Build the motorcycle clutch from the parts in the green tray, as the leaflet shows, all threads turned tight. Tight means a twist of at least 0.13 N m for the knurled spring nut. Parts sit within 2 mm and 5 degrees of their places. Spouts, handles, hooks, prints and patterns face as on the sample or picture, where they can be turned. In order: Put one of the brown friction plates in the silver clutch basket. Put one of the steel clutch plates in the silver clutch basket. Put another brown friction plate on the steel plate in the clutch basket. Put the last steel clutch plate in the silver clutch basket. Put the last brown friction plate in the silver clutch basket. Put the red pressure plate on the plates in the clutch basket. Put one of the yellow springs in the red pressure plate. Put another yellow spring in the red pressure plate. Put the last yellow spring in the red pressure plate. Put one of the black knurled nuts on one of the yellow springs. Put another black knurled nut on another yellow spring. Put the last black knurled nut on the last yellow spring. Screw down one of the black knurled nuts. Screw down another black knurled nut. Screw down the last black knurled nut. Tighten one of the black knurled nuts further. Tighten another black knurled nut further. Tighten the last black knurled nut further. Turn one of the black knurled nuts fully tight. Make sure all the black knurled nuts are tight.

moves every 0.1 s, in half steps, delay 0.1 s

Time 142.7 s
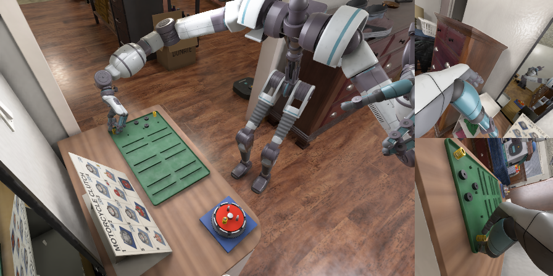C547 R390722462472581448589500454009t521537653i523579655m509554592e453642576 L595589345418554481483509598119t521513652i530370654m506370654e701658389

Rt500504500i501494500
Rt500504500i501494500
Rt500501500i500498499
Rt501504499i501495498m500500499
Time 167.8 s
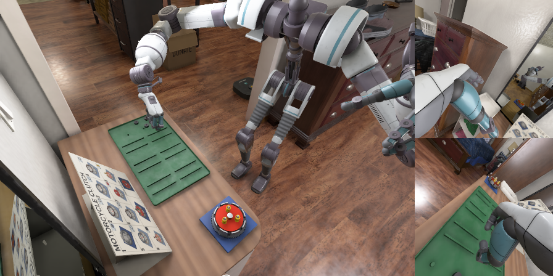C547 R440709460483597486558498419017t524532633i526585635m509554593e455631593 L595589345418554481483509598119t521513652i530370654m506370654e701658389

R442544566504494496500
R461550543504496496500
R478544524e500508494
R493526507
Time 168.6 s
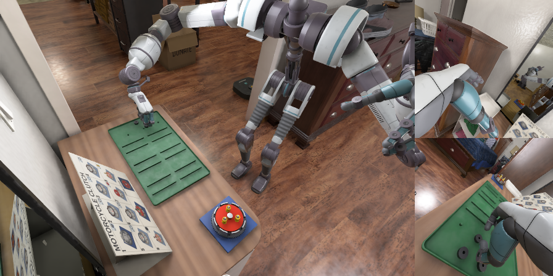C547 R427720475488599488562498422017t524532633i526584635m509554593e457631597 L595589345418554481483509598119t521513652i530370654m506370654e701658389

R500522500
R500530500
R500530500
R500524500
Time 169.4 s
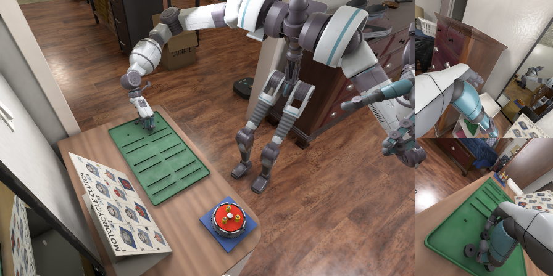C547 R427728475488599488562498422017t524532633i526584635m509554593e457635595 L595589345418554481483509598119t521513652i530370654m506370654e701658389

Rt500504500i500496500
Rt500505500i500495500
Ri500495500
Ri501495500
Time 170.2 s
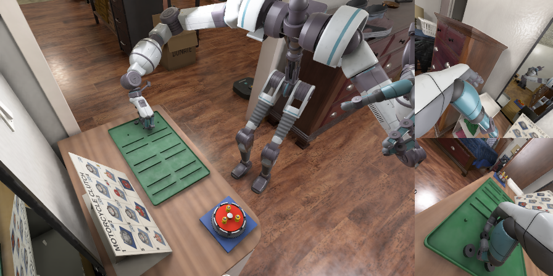C547 R427728475488599488562498422010t524535634i526578636m509554593e457635595 L595589345418554481483509598119t521513652i530370654m506370654e701658389

hold
Rt501504499i501496499m500500496
Rt500503500m500500496
Ri501496499m500500496
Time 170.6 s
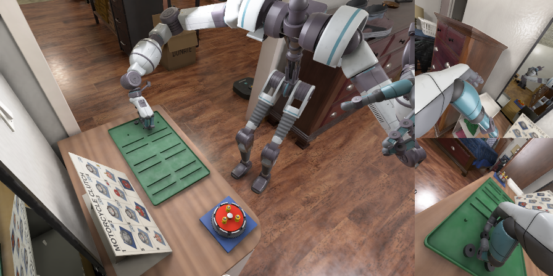C547 R427728475488599488562498422008t524536632i527577635m509554588e457635595 L595589345418554481483509598119t521513652i530370654m506370654e701658389

Rt500503499i500495498m500500496
R501494499t500504499m500500496
R501484499m500500496
R507462493
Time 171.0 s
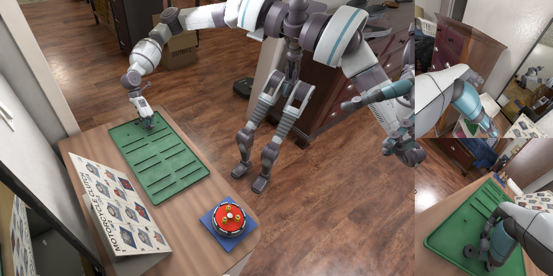C547 R427727475488599488562498422008t524536633i526576635m509554583e457635595 L595589345418554481483509598119t521513652i530370654m506370654e701658389

R515438481500502500500i501496499m500501497
R532434462500504500500
R550448440500504500500e489494482
R563468422500506500500m500501498e487512464
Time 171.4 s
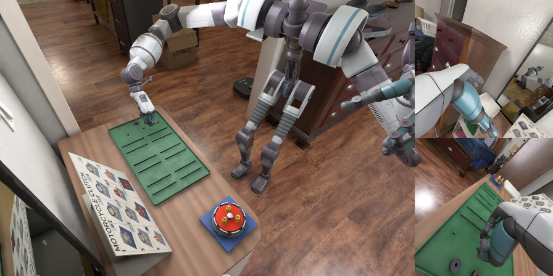C547 R432715469487598488560498420008t524536633i527576635m509555580e457631596 L595589345418554481483509598119t521513652i530370654m506370654e701658389

R569482414500506500500e487522455
R572488414499506499500e488528448
R571490414499506499500e489530444
R570488415500506500500
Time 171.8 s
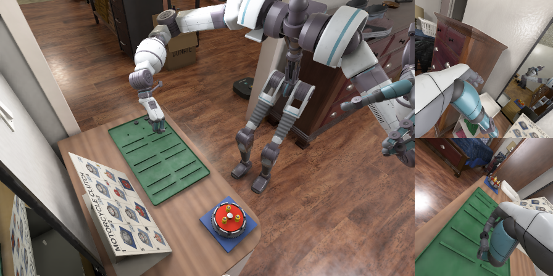C547 R447711451487599489557498418009t524536633i527576636m509555578e454635587 L595589345418554481483509598119t521513652i530370654m506370654e701658389

R571488414500504500500
R571490414500506500500
R571490414497506500500
R570488415497506500500e497528424
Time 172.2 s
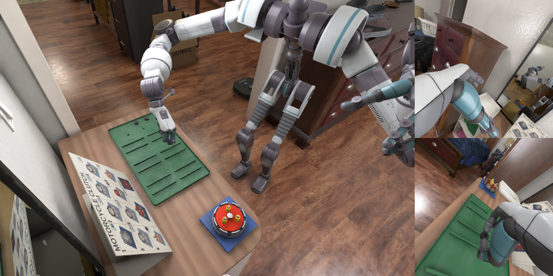C547 R462709432487599490553498415009t524536633i527576636m509555578e452643572 L595589345418554481483509598119t521513652i530370654m506370654e701658389

R570488415500506500500
R571488414500506500500
R571490414500506500500
R570488415499506501500
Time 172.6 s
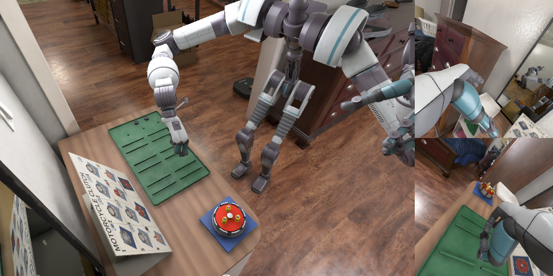C547 R477707414487599490549498413009t524536633i527576636m509555578e452649554 L595589345418554481483509598119t521513652i530370654m506370654e701658389

R570488415499506501500e513524409
R570490415499506501500e516522406
R571488414497506500500e522522403
R571490414499506499500e529522404
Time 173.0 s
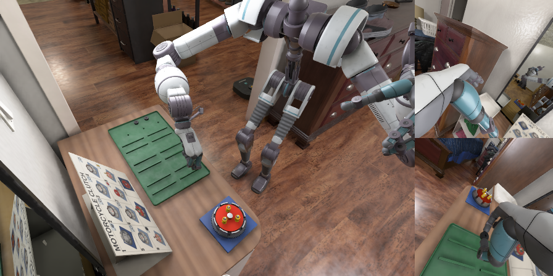C547 R492704395486599491545498411009t524536633i527576636m509555578e455655534 L595589345418554480482509598119t521513652i530370654m506370654e701658389

R570488412e533516402
R571490414499504501500e537514401
R572494416499506501500e540514404
R570496415499508501500e546512406
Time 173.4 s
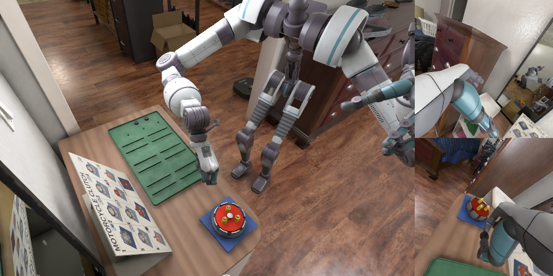C547 R508702377486599492542498409009t524536633i527576636m509555578e462659513 L595589345418554481483509598119t521513652i530370654m506370654e701658389

R571496414499506501500e551510406
R570502415499504501500e553508410
R568508421497504500500e555508417
R553514437497504500500
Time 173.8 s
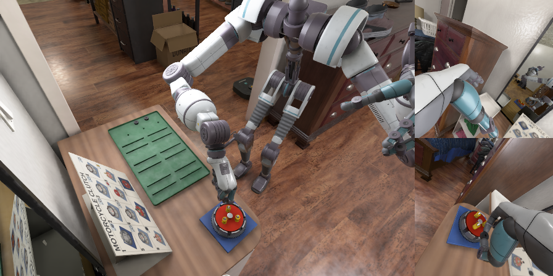C547 R522702359485599492538498407009t524536633i527576636m509555578e472661492 L595589345418554481482509598119t521513652i530370654m506370654e701658389

R530520462
R511522485
hold
R500502500
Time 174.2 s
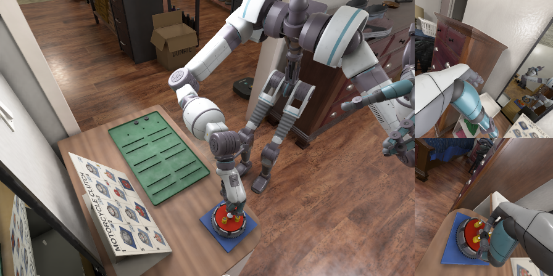C547 R528706351485599492536498407009t524536633i527576636m509555578e480662483 L595589345418554481483509598119t521513652i530370654m506370654e701658389

Rt501504499
hold
hold
hold
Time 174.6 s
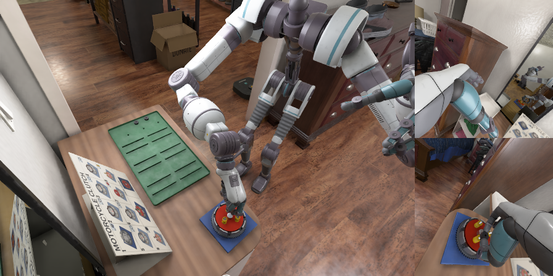C547 R529706351485598491537497407009t524536633i527576636m509555578e480663483 L595589345418554481483509598119t521513652i530370654m506370654e701658389

R500504500
R500506500
R500506500
R500506500
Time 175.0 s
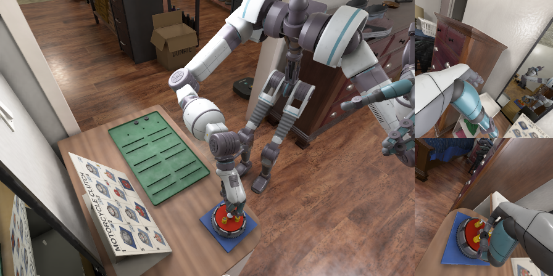C547 R528707351485598491537497407009t524536633i527576636m509555578e480663483 L595589345418554481483509598119t521513652i530370654m506370654e701658389

R500506500
R500506500
R500506500
R500506500
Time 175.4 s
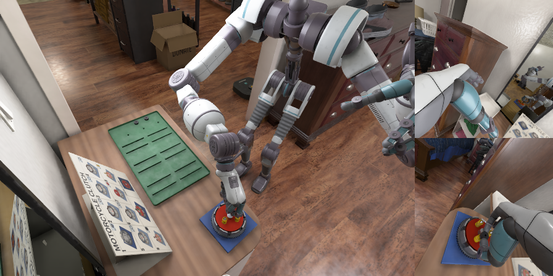C547 R528708351485598491537497407009t524536633i527576636m509555578e480663484 L595589345418554481483509598119t521513652i530370654m506370654e701658389

R500506500
R500506500
R500498500
hold
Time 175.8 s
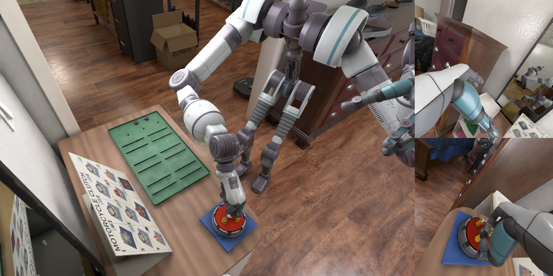C547 R528709351485598491537497407009t524537633i527576636m509555578e481664484 L595589345418554481483509598119t521513652i530370654m506370654e701658389

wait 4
Rt501503499i500497498
Rt500501500i500499500
Rt500499500i500501500
hold
Rt500499500i500501500
Rt500499500i500501500
Rt500496500i500503500
Rt500494500i499508499m500499504
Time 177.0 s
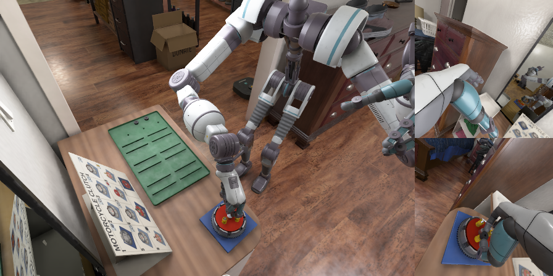C547 R528709351485598491537497407012t525535634i527578636m509555578e481664484 L595589345418554481483509598119t521513652i530370654m506370654e701658389

Rt500496500i499506499m500499507
Rt500499500m500501509
R500498500t500502500m500500508
R499484501m500500507
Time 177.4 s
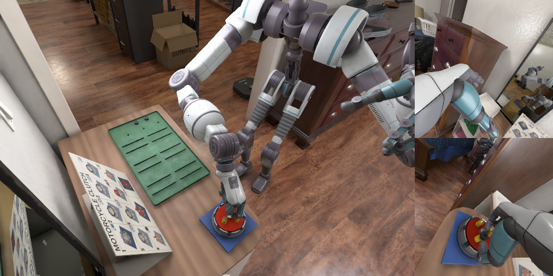C547 R528708351485598491537497407019t524530634i526585635m509555586e481664484 L595589345418554481483509598119t521513652i530370654m506370654e701658389

R495470509m500499505
R477462531501504501500
R458464557502508504500m500500502
R442478575500514506500
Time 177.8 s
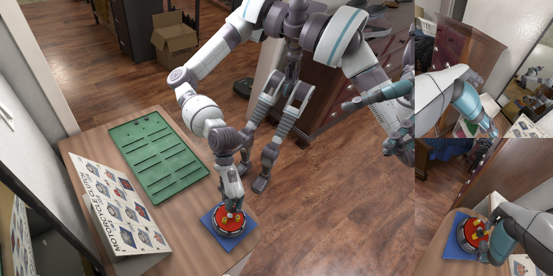C547 R524701357483598492534498406017t524532634i526585635m509554592e476662488 L595589345418554481483509598119t521513652i530370654m506370654e701658389

R437498586502518507500e455500578
R434508589502518507500e457500582
R436508588502518507500e459500582
R436510588503518508500
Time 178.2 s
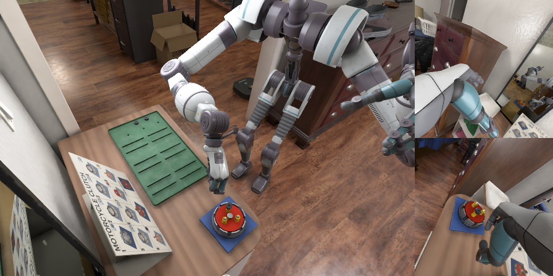C547 R512701373478597494523499403017t524532634i526585635m509554593e468662502 L595589345418554481483509598119t521513652i530370654m506370654e700658390

R436508588503518508500
R434506589503518508500
R434506589503520508500
R434506586503520508500e475486583
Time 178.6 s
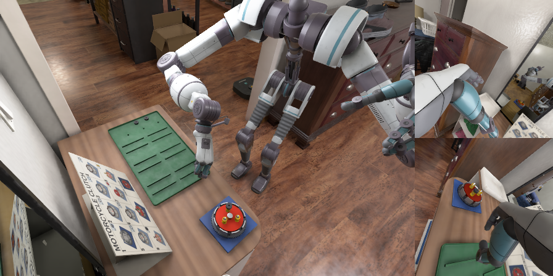C547 R498703393472596498510501400017t524532634i526585635m509554593e462662520 L595589345418554481483509598119t521513652i530370654m506370654e701658389

R434506586502518507500e477482584
R434506586502518507500e481482586
R436508588503518508500e485482584
R436506588503518508500e488478584
